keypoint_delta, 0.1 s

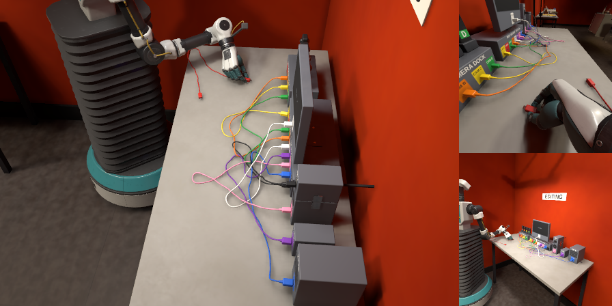R 63 1074 1420, 55 83 -13, -24 0 -97, 4, tips 16 33 125, 16 60 126, 6 44 74, -10 40 66, -21 39 59. Base. Camera 1089, 0 73 68, 100 0 0

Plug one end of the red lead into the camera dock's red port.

R503487501499500494501500503t501517494i503483493m500500497r500500497l500500498 B500500500
